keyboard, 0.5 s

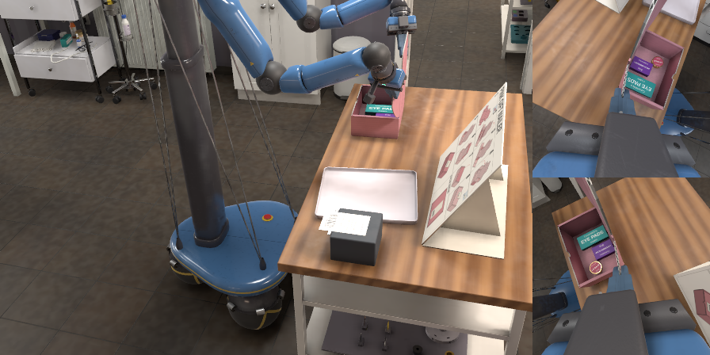R 325 808 1609, 34 77 54, 84 0 -54, 2. L 409 807 1902, 0 77 -64, -100 0 0, 2. Base. Camera 990, -4 56 83, 100 8 0

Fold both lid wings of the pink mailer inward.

R> a23 f1 w37 e52 l1 x2 L> a39 f1 s20 k1 q52 l1 x2
